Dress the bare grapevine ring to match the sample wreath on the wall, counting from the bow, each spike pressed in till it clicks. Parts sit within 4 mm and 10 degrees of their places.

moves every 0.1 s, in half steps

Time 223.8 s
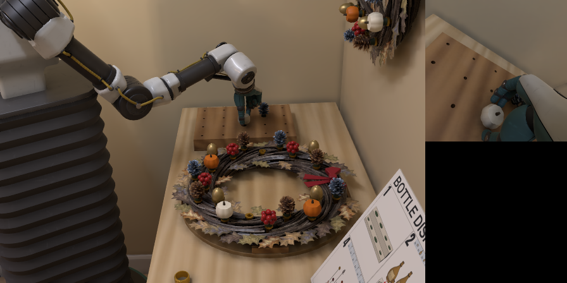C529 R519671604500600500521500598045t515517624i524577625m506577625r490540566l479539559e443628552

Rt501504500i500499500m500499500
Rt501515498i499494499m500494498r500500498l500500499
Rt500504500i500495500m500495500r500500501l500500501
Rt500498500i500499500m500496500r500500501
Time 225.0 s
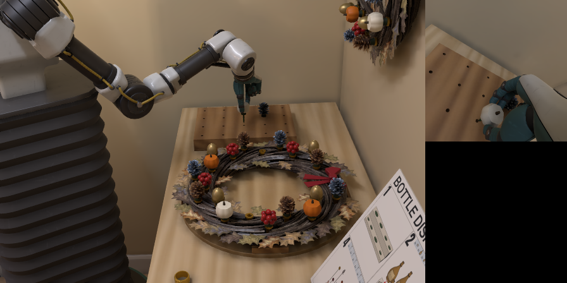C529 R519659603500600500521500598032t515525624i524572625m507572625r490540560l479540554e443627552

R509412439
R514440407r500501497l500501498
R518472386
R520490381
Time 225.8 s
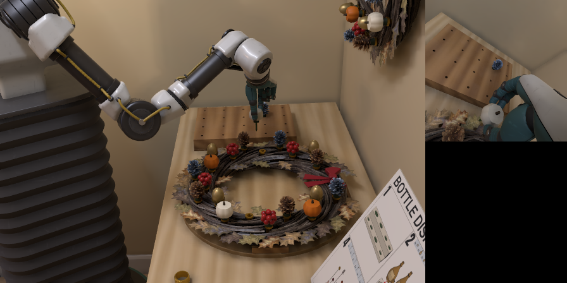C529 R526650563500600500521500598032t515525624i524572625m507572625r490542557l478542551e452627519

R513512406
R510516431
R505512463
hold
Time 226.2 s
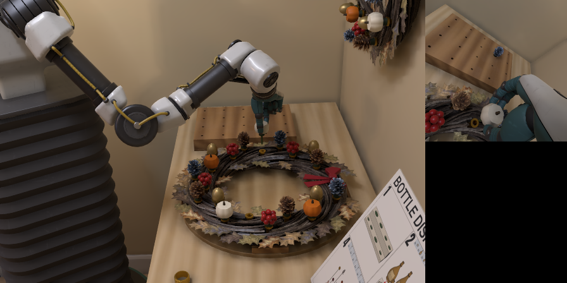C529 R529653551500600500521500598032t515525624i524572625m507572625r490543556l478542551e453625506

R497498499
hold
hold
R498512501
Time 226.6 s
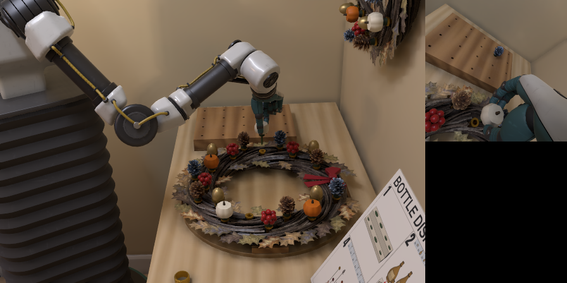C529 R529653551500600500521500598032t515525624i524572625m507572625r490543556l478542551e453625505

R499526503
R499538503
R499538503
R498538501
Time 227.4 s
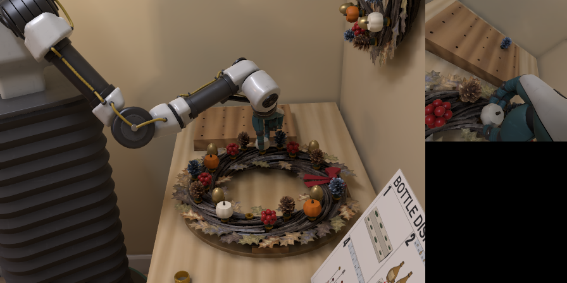C529 R529666551501600500521500598032t516524624i524571625m507571625r490543556l478542551e451627508

R496528502
hold
hold
R498514501
R498502501
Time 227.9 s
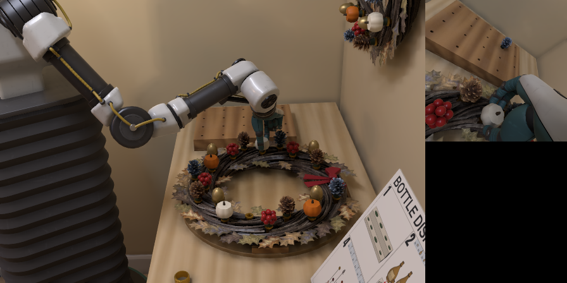C529 R529666551501600500521499598032t516524624i524571625m507571624r490543556l478542551e451627508

R498496501
R499490503
hold
hold
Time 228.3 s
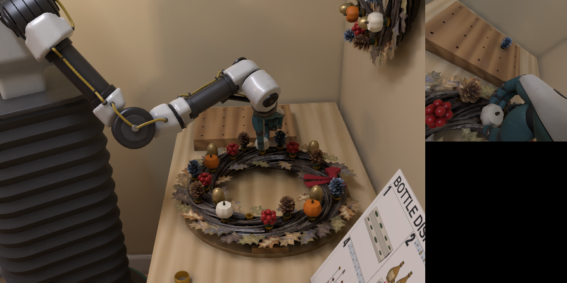C529 R529665551500600500521500598032t516524624i524571625m507571625r490543556l478542551e450627508

hold
R496494502t502527492i498488497m499488496
R496496502t501509498i499496499m500496499
Rt500499500i500501500m500501500
R499492503t500497500i500503500m501503500
R499466507t500496500i500505500m500505500
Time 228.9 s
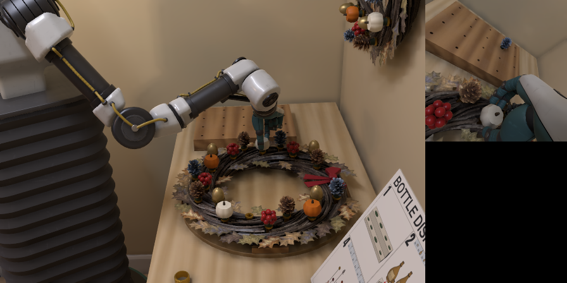C529 R529665551500600500521500598038t515521624i524573625m507573625r490543556l478542551e450627508

R499440518500502500500t500494500i500507500m500506500r500498504l500499501
R504440556500508500500t500495500i500503500m500503500r500499503l501498506
R507462596500514500500t500497500m500501500r500498507l500499504
R509484624500516500500r500500504l500499503
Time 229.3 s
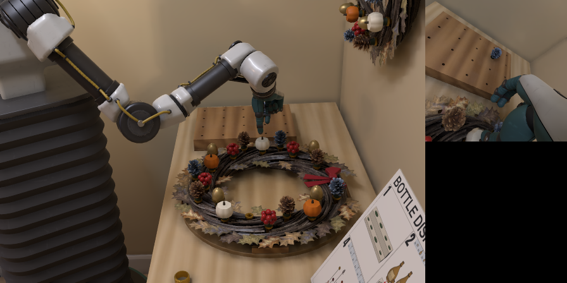C529 R530656563500600500527500596047t515516624i524577625m507577625r490541561l478540556e452627516

R510494630500518500500t500501500r500500504l500500502
R511498629500518500500r500500502
R511498627500518500500r500500502
R511498627499516498500r500500502l500500502
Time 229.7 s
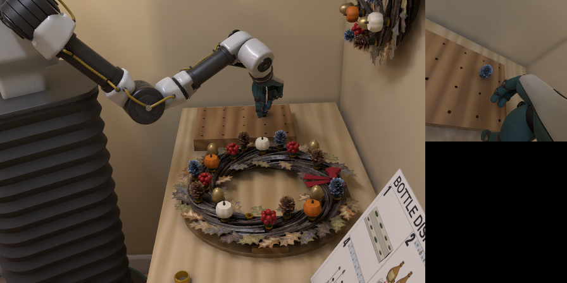C529 R532656587499600500538500593046t515517624i524577625m507577625r490541564l478540557e452625539

R510498626499516498500r500500502
R510500626499516498500r500499501
R510502621499518498500r500499501
R508506602499518498500
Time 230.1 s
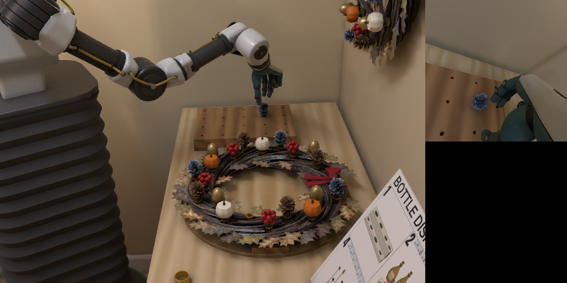C529 R535657611499600500548501588046t515517624i524577625m507577625r490540566l478540559e452617558

R505510577501516497500l501499501
R502508543501510497500
hold
hold
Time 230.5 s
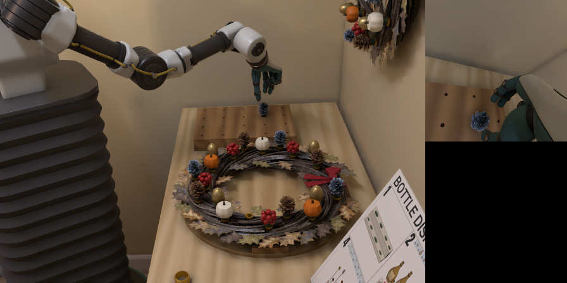C529 R535659618500600500553500585046t515517624i524577625m507577625r490540566l479539560e452612564

hold
hold
hold
R496518502500502500500t500503500i500497500m500497500
R496538502t500509499i499497500m500496499r500500499l500500499
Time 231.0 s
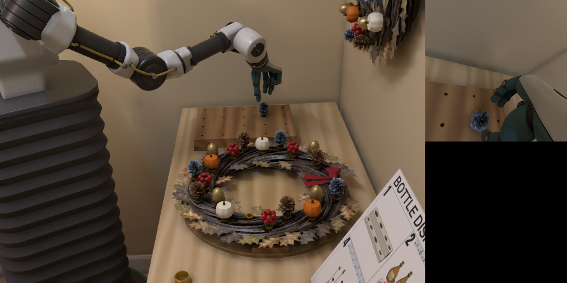C529 R535659618500600500553500585045t515517624i524577625m507577625r490540566l479539560e452613564

R496550502t500503500i500497500m500497500r499500500l500501500
R500546500t500510498i499496500m500495499r500500499l500500499
R498536501t500498501i500501501m500501501r500500501l500500501
R497526499i500500501m500501501
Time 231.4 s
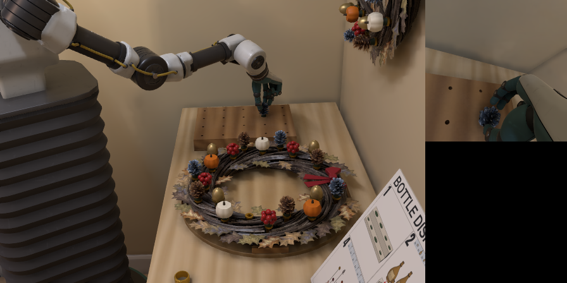C529 R535669618500600500553500585032t515525623i523573625m507572624r490540566l479539559e453612564

hold
R497502499t500497500
hold
Rr500500499
hold
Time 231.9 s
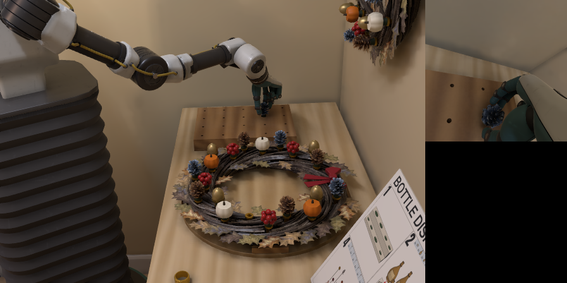C529 R535671618500600500553500585039t515520624i524574626m507574626r490540567l479539560e453612564

Rt500511500i500493500m500489500
hold
Rt500510500i500493500m500494500
Rt500502499i500498499
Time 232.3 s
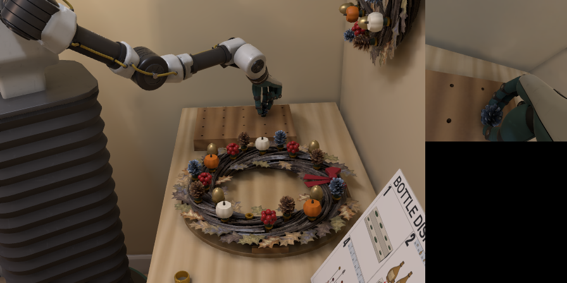C529 R535671618500600500553500585029t515524625i524568626m507569627r490540566l479539560e453612564

R496498502t500508497i500496498m499494497r500500499l500500499
Rt501515496i499493498m499490496r500500497l501500497
Rt501520495i499491498m499489496
Rr500500497l501501497
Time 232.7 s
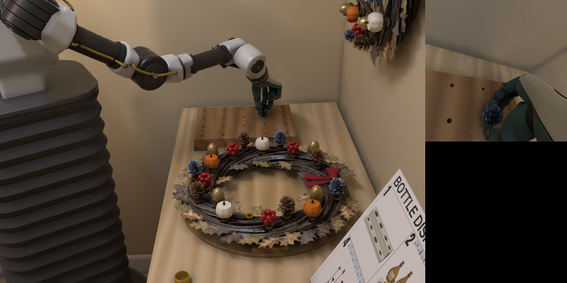C529 R535671618500600500553500585027t515525624i524566625m506567626r490540564l479539558e453612564

R498476501t501514497i499495499m500493498r500500497l501500497
R498444501t501513497
R497408499500496500500t501514497r500500497l500500498
R496384495500490500500m500492497r500500497l500500498
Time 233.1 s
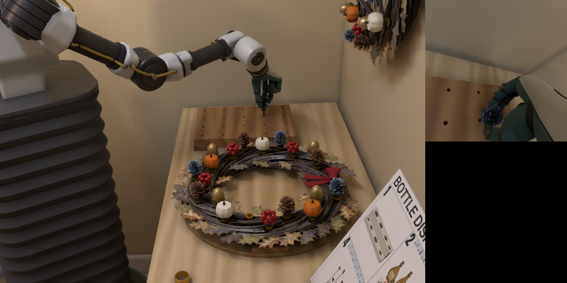C529 R535663618500600500553500585028t515525624i524567625m506568626r490540561l479539555e452613564

R494380477500484500500t501516496i499493498m500491497l500500498
R490396445500482500500t502518495m500490496r500501498l500501498
R484426413500482500500t502519495i499492498r500501498l500501498
R481458388498480501500
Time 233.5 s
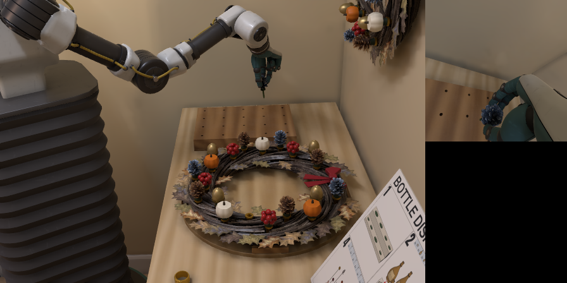C529 R534644610501600501544499590027t515525624i524566625m506567626r490541558l479540552e454615560

R478480376498480501500r499501499l500501499
R478492371499480503500
R479496373501480502500
R479498373499480503500t501519495r500502499l500501499
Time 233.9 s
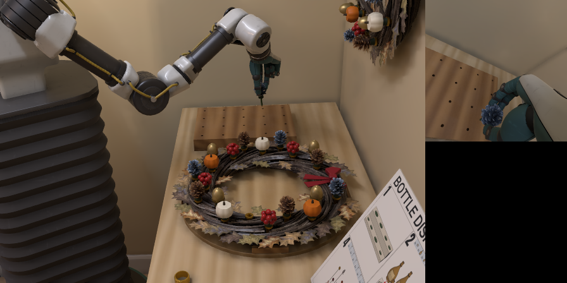C529 R531642587501600501532499595027t515525624i524566625m506567626r490541557l478541551e455622541

R479498373498480501500
R478498371498480501500
R478496371500480500500
R478496371501480502500
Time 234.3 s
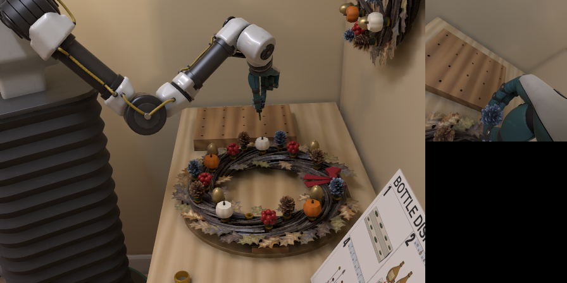C529 R528642563501600500520500598027t515525624i524566625m506567626r490543556l478542551e456624517

R477496374501480502500
R477498374501480502500
R479498373500482500500
R479498373500482500500
